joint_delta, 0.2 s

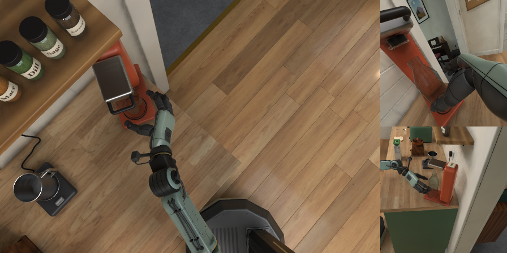R joints 61 18 87 -28 -43 98, 400 -669 142, 65 -56 -52, -64 -77 4, 100, tips 19 -4 149, 28 115 150, 5 115 150, -16 116 146. Torso joints 759. Camera 256 -465 1064, -1 -15 -99, -100 4 1

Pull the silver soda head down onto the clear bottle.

R503446595492485436497t500504501i499498500m500499500r500496500
